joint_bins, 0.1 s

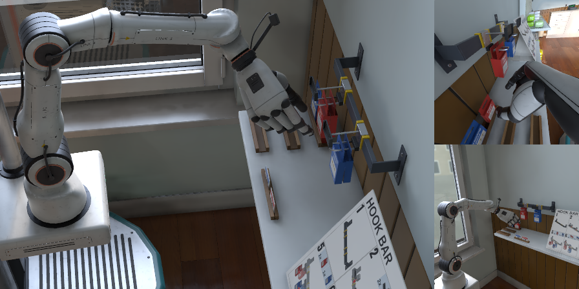R joints -8 4 102 -75 69 123, 697 -85 925, 65 -6 -75, -9 -100 1, 39, tips 22 25 177, 21 108 178, 9 62 105, -14 57 93, -30 56 85. Torso joints 240. Base. Camera 275 -1226 2085, 12 68 -72, 98 -19 -1

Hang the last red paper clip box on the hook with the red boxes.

125 133 122 128 132 127 72 128 128 128 128 128 128 128 128 128 128 128 128 128 128 128 128 128 128 128
